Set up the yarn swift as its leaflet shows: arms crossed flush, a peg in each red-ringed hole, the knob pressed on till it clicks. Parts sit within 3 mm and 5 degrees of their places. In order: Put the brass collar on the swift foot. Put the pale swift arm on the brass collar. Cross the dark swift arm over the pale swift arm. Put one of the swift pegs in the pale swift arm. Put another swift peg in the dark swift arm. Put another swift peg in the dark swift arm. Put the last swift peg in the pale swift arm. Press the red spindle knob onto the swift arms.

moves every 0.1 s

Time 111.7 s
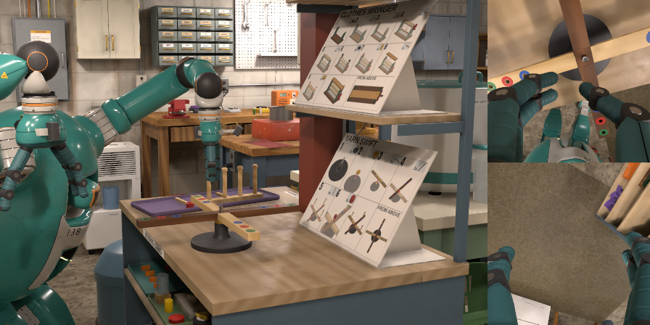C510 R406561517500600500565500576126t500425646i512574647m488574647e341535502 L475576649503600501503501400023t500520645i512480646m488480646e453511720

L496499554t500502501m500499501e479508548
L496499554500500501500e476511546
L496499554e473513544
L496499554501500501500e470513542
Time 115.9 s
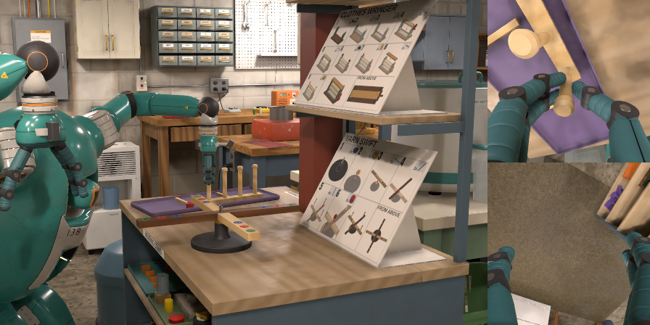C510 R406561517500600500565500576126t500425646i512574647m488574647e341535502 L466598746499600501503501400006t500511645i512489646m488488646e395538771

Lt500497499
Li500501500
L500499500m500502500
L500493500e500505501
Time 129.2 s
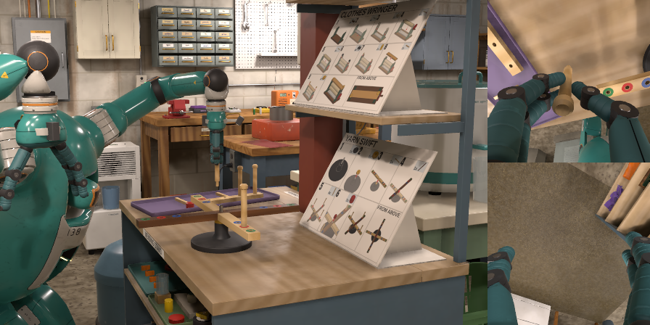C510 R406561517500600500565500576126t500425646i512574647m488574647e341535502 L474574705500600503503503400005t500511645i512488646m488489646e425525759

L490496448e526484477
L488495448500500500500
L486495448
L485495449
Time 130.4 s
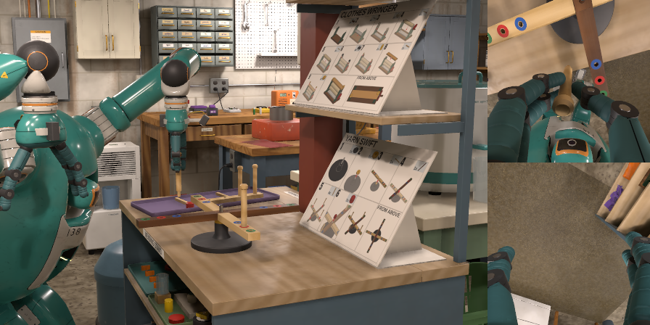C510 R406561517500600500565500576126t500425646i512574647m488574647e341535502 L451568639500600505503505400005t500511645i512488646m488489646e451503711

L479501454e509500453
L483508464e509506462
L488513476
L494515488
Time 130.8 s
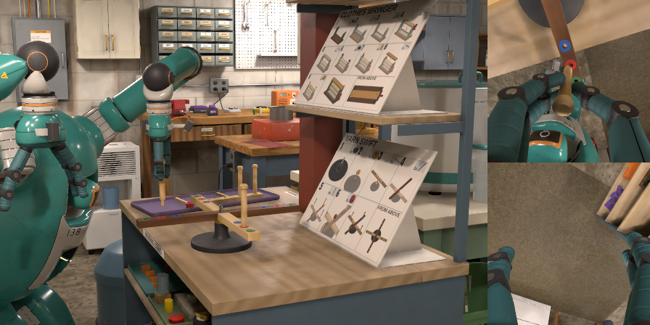C510 R406561517500600500565500576126t500425646i512574647m488574647e341535502 L444571623500600505503505400005t500511645i512488646m488489646e454504694

L498515497
L500509500
hold
hold
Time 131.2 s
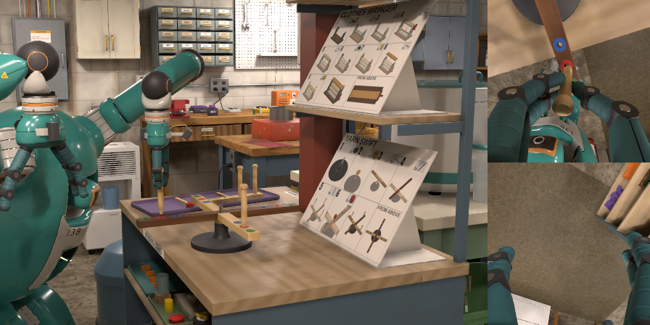C510 R406561517500600500565500576126t500425646i512574647m488574647e341535502 L444575622500600504503504400005t500511645i512488646m488489646e455505692

L500502502
L500505503
L500506502
L500505501500500499500
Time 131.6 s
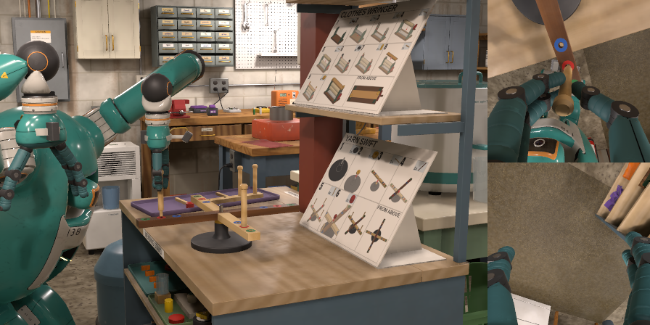C510 R406561517500600500565500576126t500425646i512574647m488574647e341535502 L444577623500600504503504400005t500511645i512488646m488489646e456506693

L500505500
L500506500
L500509500
L500511500
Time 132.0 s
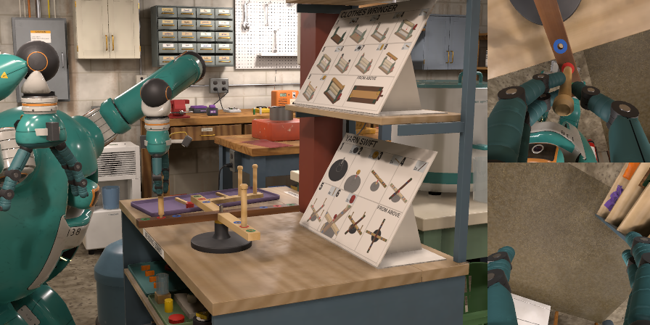C510 R406561517500600500565500576126t500425646i512574647m488574647e341535502 L443580623501600504503504400005t500511645i512488646m488489646e456507692

L500508500
hold
hold
hold
Lt500499500i500501500m500501500
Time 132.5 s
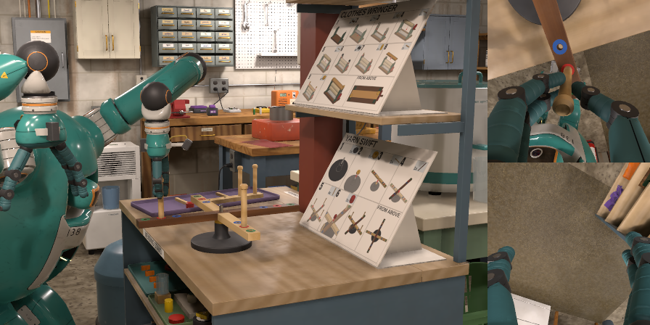C510 R406561517500600500565500576126t500425646i512574647m488574647e341535502 L443582623501600504503504400005t500511645i512488646m488489646e457508692

Lt500499500i500501500m500501500
Lt500502500i500498500m500498500
Lt500503500i500497500m500497500
Lt500504500i500496500m500495500
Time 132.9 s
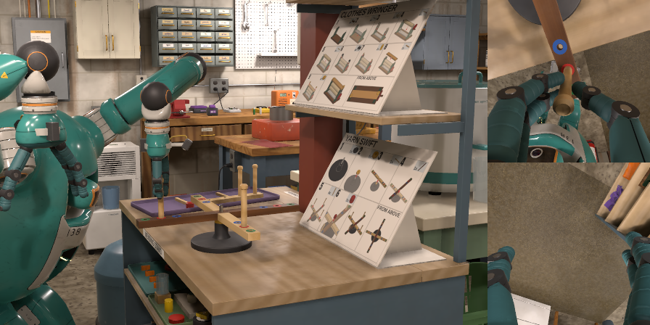C510 R406561517500600500565500576126t500425646i512574647m488574647e341535502 L443582623501600504503504400008t500513645i512487647m488488646e457508692

Lt500509500i500492500m500492500
Li500494500m500493500
hold
hold
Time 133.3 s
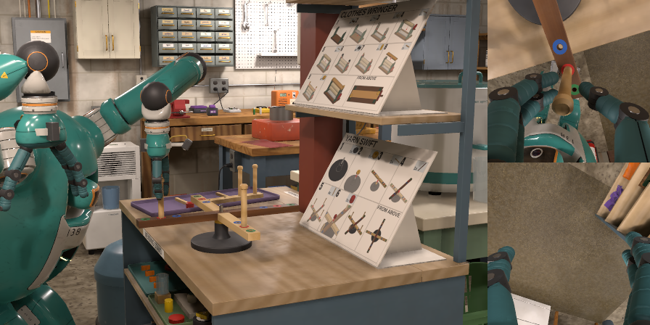C510 R406561517500600500565500576126t500425646i512574647m488574647e341535502 L444582623501600504503504400024t500521645i512480647m488480646e457508692

Li500499500m500498500
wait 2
L500490501
L501478502
L502468505
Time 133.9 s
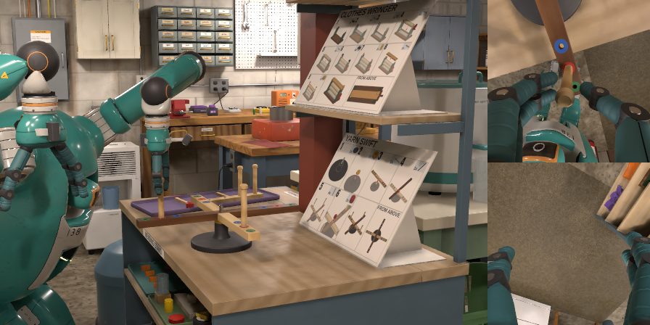C510 R406561517500600500565500576126t500425646i512574647m488574647e341535502 L444577623501600504503504400025t500522645i512479647m488479646e456506693

L504464511e490486516
L510473526e491492531
L515486541e494502545
L518496549e494509552
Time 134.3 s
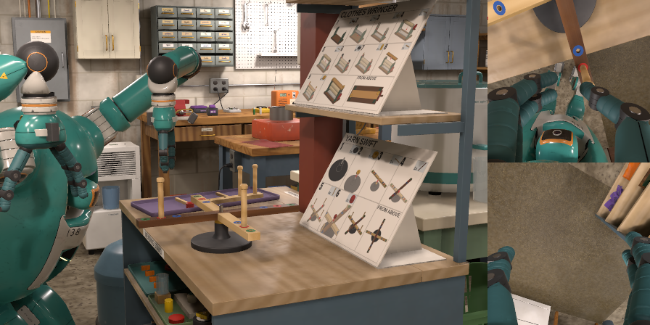C510 R406561516500600500565500576126t500425646i512574647m488574647e341535502 L447566634501600504503504400025t500522645i512479647m488479646e452504706

L518499550499500500500e491511552
L517503550e488514551
L517504550e485516548
L518504550e483517545
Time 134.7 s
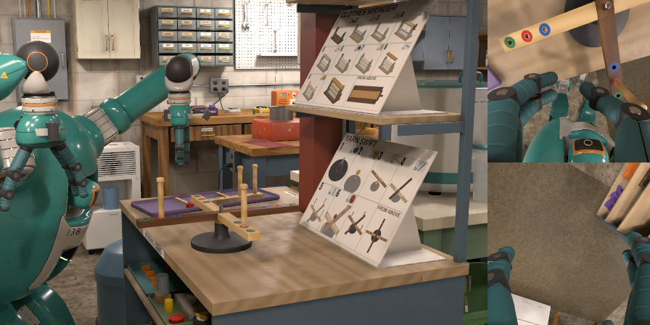C510 R406561517500600500565500576126t500425646i512574647m488574647e341535502 L455567656501600503503503400025t500522645i512479647m488479646e447510729

L518503549e480517542
L517504549e478517539
L517504550e476518536
L518503550500500500500e475518533
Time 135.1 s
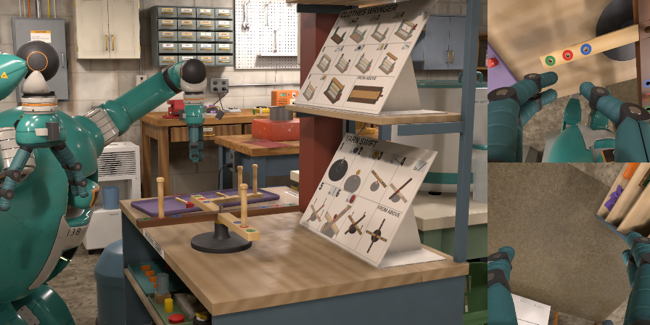C510 R406561517500600500565500576126t500425646i512574647m488574647e341535502 L462568678501600503503502400025t500522645i512479647m488479646e437517746

L518504550e475517529
L518504549
L517504549
L517504550500500500500
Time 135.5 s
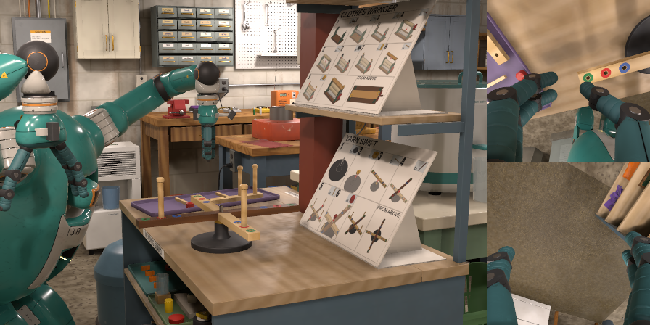C510 R406561517500600500565500576126t500425646i512574647m488574647e341535502 L470570700500600502503502400025t500522645i512479647m488479646e426524758

L518503549
L518504549
L518504549
L517504550500500500500
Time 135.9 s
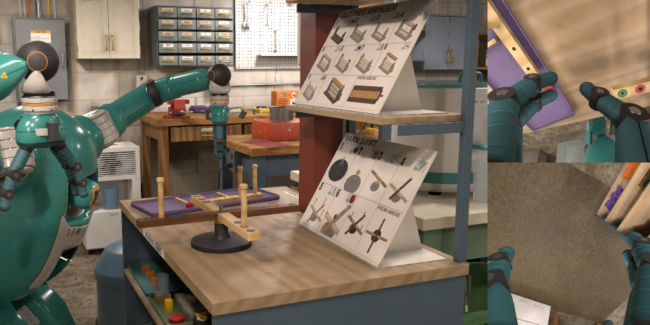C510 R406561517500600500565500576126t500425646i512574647m488574647e341535502 L477572722500600501503502400025t500522645i512479647m488479646e418529763

L517503550
L517504550
L518505549
L518506549500500500500
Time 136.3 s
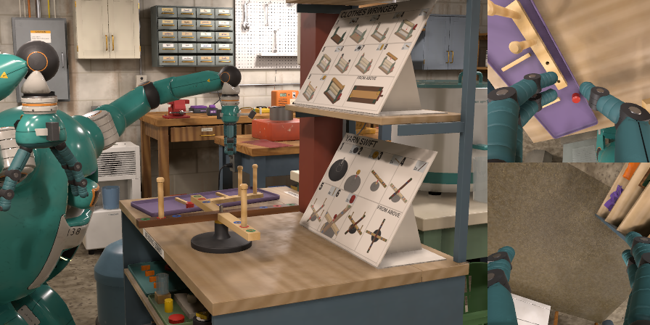C510 R406561517500600500565500576126t500425646i512574647m488574647e341535502 L484574743499600501503501400025t500522645i512479647m488479646e415530765

L517508547
L514512540
L511516530
L506517516
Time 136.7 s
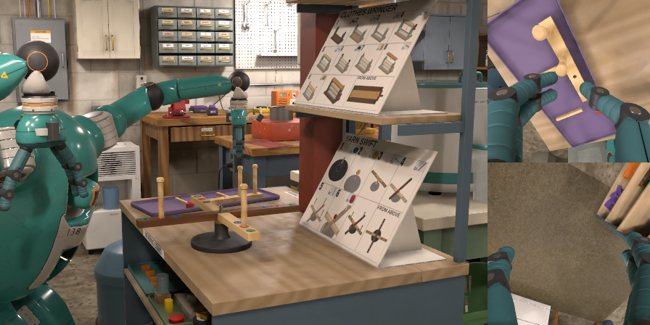C510 R406561517500600500565500576126t500425646i512574647m488574647e341535502 L490579761499600500503500400025t500522645i512479647m488479646e417531764

L502515504
L500509500
hold
hold
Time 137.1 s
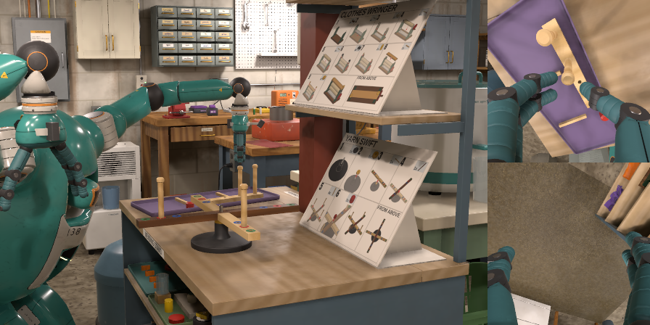C510 R406561517500600500565500576126t500425646i512574647m488574647e341535502 L491583762499600501503501400025t500522645i512479647m488479646e417531765

hold
L500509499t500498499i500502499
L500519499t500491497i500507498m500506499
L500526500t500498500i500502500m500501500
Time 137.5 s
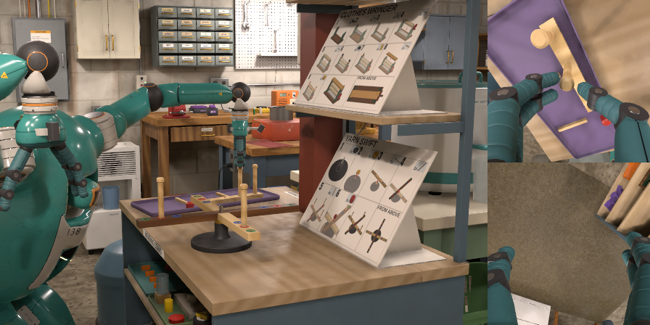C510 R406561517500600500565500576126t500425646i512574647m488574647e341535502 L491588762499600501503501400018t500517644i512483646m488481646e417532765

L500527500t500491497i500507498m500507498
L500524500t500503502i500499501m500500501
L500519500t500497499i500503499m500504499
L500511500t500505502i500497501m500498501
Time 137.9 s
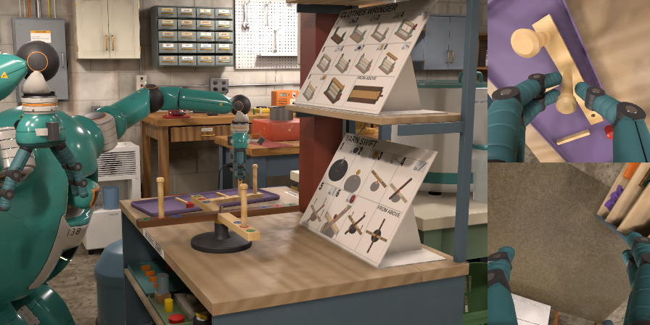C510 R406561517500600500565500576126t500425646i512574647m488574647e341535502 L491598762499600501503501400014t500515644i512485645m488484645e417533765

hold
Lm500498501
Li500499501
Lt500496500i500503500m500503500
Li500504500m500504500
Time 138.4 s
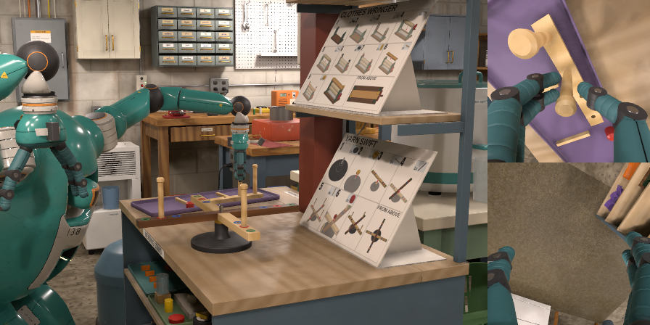C510 R406561517500600500565500576126t500425646i512574647m488574647e341535502 L491598762499600501503501400018t500518645i512483646m488482646e417533765

Lt500495500i500505500m500504500
Lt500495500i500504500m500504500
Li500504500m500504500
Lt500498499i500501499m500502499
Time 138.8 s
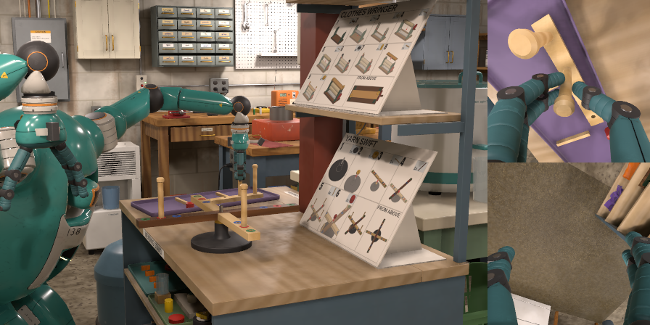C510 R406561517500600500565500576126t500425646i512574647m488574647e341535502 L491598762499600501503501400007t500512645i512488646m488487646e417533765

Lt500498499i500502499m500502499
hold
Lm500501500
hold
